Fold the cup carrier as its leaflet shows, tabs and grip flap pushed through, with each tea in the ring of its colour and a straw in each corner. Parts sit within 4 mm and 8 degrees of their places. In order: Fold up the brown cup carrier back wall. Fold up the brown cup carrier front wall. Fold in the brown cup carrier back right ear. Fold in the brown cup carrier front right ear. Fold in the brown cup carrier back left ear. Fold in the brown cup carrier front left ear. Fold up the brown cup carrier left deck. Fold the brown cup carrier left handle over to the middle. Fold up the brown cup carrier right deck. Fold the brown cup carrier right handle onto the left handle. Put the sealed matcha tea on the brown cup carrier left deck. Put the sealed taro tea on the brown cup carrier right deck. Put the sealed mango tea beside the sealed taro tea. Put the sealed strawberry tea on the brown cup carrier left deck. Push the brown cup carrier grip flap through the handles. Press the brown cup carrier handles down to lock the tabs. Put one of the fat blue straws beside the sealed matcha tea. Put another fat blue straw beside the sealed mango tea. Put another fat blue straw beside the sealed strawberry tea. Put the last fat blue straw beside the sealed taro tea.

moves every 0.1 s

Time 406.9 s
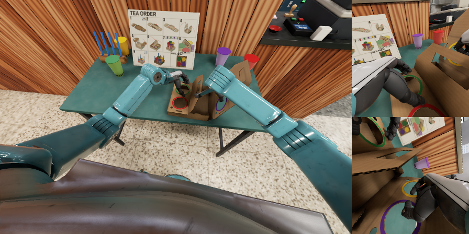C559 R552609345545589494516499599011t517529606i517565608m506545563e584578276 L511616363554584488474503403079t515500624i521407625m504404625e433594291

R491497503499500495500 Lm497500501
R511504499501500506500 Lm498501501
R523509497502499512500
R524510497502499513500 Lm498502501
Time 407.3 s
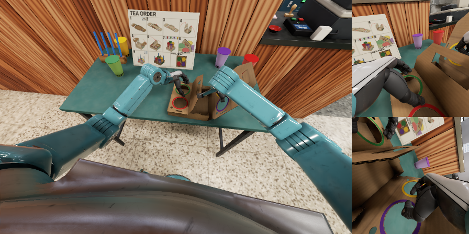C559 R555611344539592495515499599011t517529606i517565608m506545563e586579275 L511616363554584488474503403079t515500624i521407625m504404625e433594291

R522512498502500513500
R520512498502500512500 Lm498503501
R513508498501500507500
R505502500
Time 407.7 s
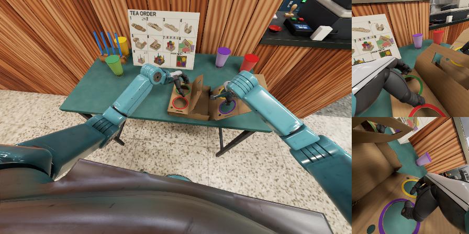C559 R562615343524597497515499599011t517529606i517565608m506545563e594582266 L511616363554583488474503403079t515500624i521407625m504404625e433594291

Lm497504501
Lm497504501
Lm497505501
Rt501507498i501493497
Rt501504502i500497503m500499503
Rt502493513i498511515m499497521 Lm498506501
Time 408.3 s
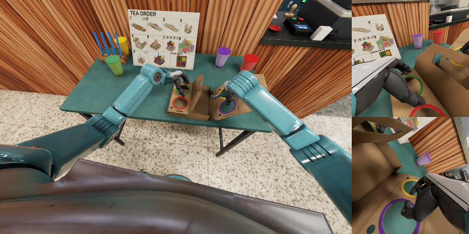C560 R562615343525597497515499599011t518529607i517565609m506544564e595582267 L511616363554583488474503403079t515500624i521407625m504405625e433594291

Rt500476517i499529517m498515549
Rt497463513i501538510m498547556
Rt498470505m499564538 Lm498506501
Rt498483499i505512498 Lm498507501
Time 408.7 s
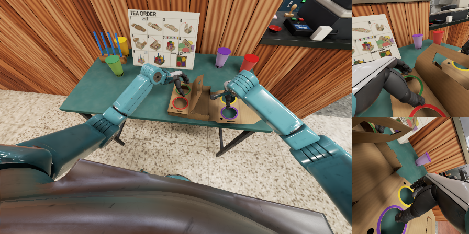C560 R562615343524597497515499599082t516495625i517603625m504583625e595581267 L511616363554583488474503403079t515500624i521407625m504405625e433594291

Rt499492498i502503499
Ri503502500m500507499
hold
hold
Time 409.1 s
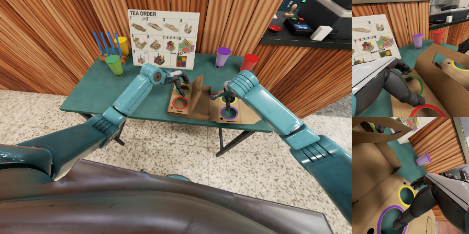C560 R562615343524597497515499599096t515488623i521606624m504606625e595581267 L511616363554583488474503403079t515500624i521407625m504406626e433594291

Re494508497 Lm498507500
Re486517494
Re481521492 Lm497508500
Re478520492
